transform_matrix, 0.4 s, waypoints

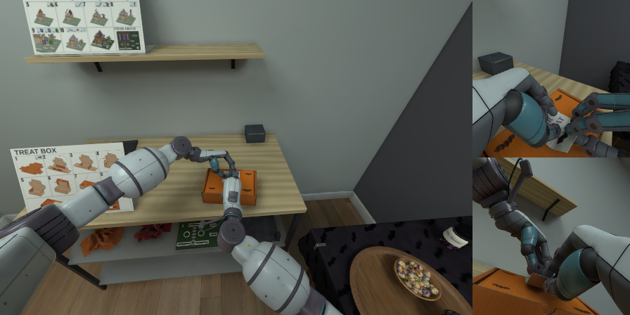R 666 18 111, 84 3 -54, 54 -19 82, 1, tips 21 43 154, 29 64 154, 6 66 154. L 720 23 101, -34 -50 -80, -75 65 -9, 15, tips 23 -40 153, 30 -76 155, 6 -75 153. Base. Camera 128 -1 706, 76 -1 -65, -1 -100 0
right matrix: 0.078 0.537 0.840 0.666 0.981 -0.189 0.030 0.018 0.175 0.822 -0.542 0.111; gripper: 0.001; thumb: 0.021 0.043 0.154; index: 0.029 0.064 0.154; middle: 0.006 0.066 0.154
left matrix: -0.566 -0.753 -0.336 0.720 -0.570 0.651 -0.501 0.023 0.596 -0.092 -0.798 0.101; gripper: 0.015; thumb: 0.023 -0.040 0.153; index: 0.030 -0.076 0.155; middle: 0.006 -0.075 0.153
base: 0.000 0.000 0.000

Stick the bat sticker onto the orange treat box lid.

right matrix: 0.077 0.536 0.841 0.652 0.982 -0.189 0.030 0.018 0.175 0.823 -0.541 0.117; gripper: 0.010; thumb: 0.022 0.039 0.152; index: 0.029 0.074 0.154; middle: 0.006 0.074 0.153
left matrix: -0.560 -0.754 -0.342 0.719 -0.575 0.652 -0.494 0.024 0.596 -0.080 -0.799 0.091; gripper: 0.019; thumb: 0.017 -0.038 0.153; middle: 0.004 -0.079 0.157
base: 0.001 0.001 0.000
